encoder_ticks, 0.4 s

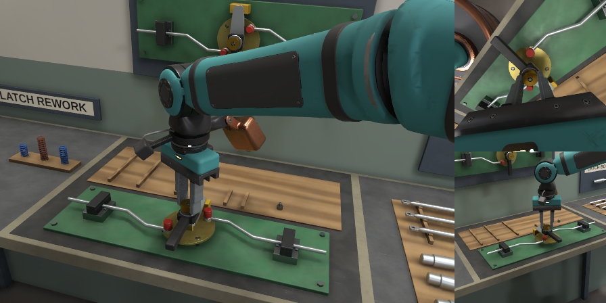R joints -49 -8 117 0 71 81, 390 373 74, 1 0 -100, 53 85 1, 28. Camera -165 187 480, 87 18 -45, 23 -97 5
1494,1954,3377,2045,2855,2967,28

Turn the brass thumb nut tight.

1495,1954,3376,2051,2859,3625,0
